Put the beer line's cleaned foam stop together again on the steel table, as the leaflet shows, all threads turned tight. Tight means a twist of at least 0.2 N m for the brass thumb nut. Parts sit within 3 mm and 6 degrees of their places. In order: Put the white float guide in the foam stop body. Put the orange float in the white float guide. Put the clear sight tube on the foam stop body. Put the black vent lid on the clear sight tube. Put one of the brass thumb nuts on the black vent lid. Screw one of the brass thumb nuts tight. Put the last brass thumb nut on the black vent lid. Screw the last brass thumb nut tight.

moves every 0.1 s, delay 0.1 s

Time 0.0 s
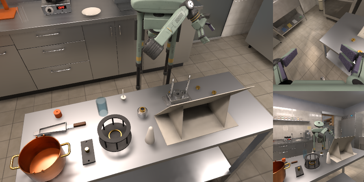C546 R624665531570566472449518416120e528658483

hold
R500497500
R500490500e500491500
R500482500e500482500
R500476500e500476500
R500475500e500476501
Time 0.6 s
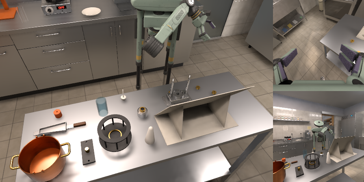C546 R624660531570566472449518416120e528654483

R500476500e500478501
R500482500e500481500
R500491500e500487498
hold
hold
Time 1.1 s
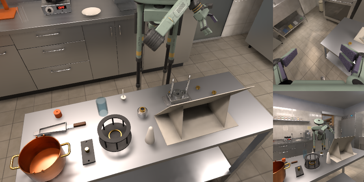C546 R624651531570566472449518416120e528644483

hold
hold
R500499500
B501497499
B504491496
B507484492
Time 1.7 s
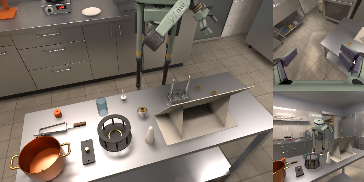C546 R624651530570566472449518416120e527644483

B510477488
B513470485
B515465483
B516462481
B517460480
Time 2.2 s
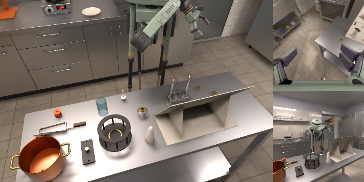C546 R606651523568566469445518419120e508644479

B517459479
B517460480
B516462481
B515466483
B512471485
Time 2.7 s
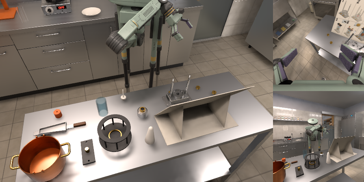C546 R576651512566566464439518423120e475644476

B509478489
B507485492
B504492496
hold
hold
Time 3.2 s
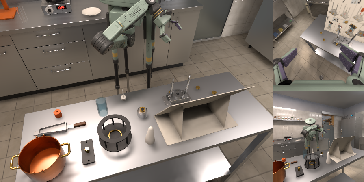C546 R561651507565566461436518425120e459644475

hold
hold
hold
hold
R491505493500501500494
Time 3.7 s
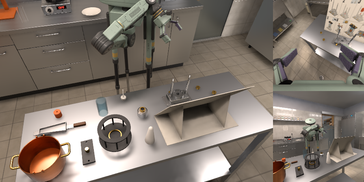C546 R561651507564566461436518425120e459644475

R480510484500502501485
R469515476500505503500
R464519471501507505481e469527504
R461521469501509507500e468527506
R459521467502510507486e462523514
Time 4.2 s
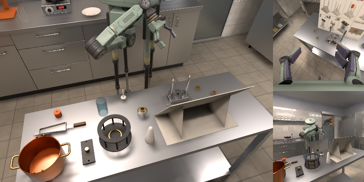C546 R547658497558569457430516431095e444657477

R459521468502510507500e458518521
R458521469502510507483e454512530
R458521469502510507500e460514529
R458521468503509507486e465514530
R460521468503509507500e468513529
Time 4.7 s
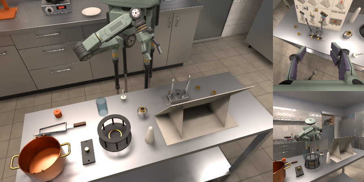C546 R527668481543576451418510443075e425665487

R459521468503510506483e469506535
R458520468504510506500e471506534
R459520469504509505484e481512525
R460521469504509505500
R460520468504509505489
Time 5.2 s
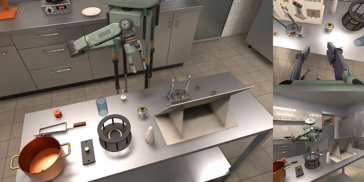C546 R505680465526584452409504458051e410671504

R462519470504508505500e488502520
R465518472503507504500e488496522
R471514478502505503500e490498518
R478511483
R489509490
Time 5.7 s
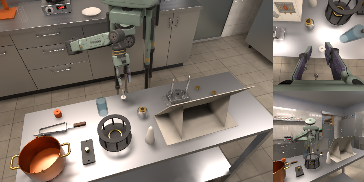C546 R485690449514588455405500470040e404676515

R497507496
R500505500
R501504501
R501502500
hold
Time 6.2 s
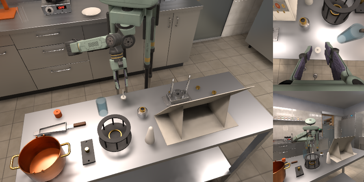C546 R483693448514588455404500470040e403677515

R500500500
hold
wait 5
R501508499
R502517498500500500488
R502523498
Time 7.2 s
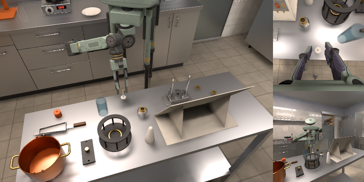C546 R483695447514588455404500470040e403678515

R502525499500500499482
R501522500
R500517500500500500500
R500510500
R500504500
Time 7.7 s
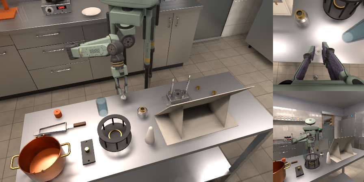C546 R484706447514588455404500470022e403685517

hold
hold
R500500500500500500478
hold
hold
hold
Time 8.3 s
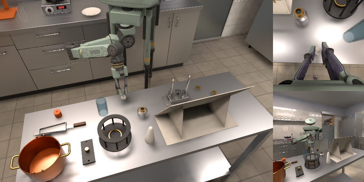C546 R484707447514588455404500470017e403685517

hold
hold
hold
hold
hold
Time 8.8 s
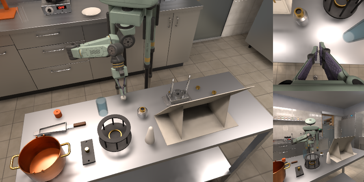C546 R484707447514588455405500470005e403685517

hold
R500487500
R502474502
R514466509500499500500
R526466516500498500500
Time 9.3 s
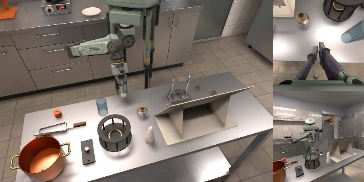C546 R485700447514588455404500470004e403682516

R536468522500497500500e514472476
R540473523500496500500e520473472
R545479522500495500500e523471471
R550483519500495500500e528468469
R553488515500495500500e534469467
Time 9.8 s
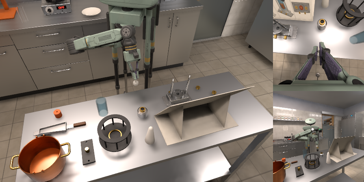C546 R506685459517588456407500464004e411666503

R553492511500496499500e537475467
R554496508500495499500e541477469
R554498505500495499500e543478472
R555499503500495499500e546480474
R556499500500496499500e548484475
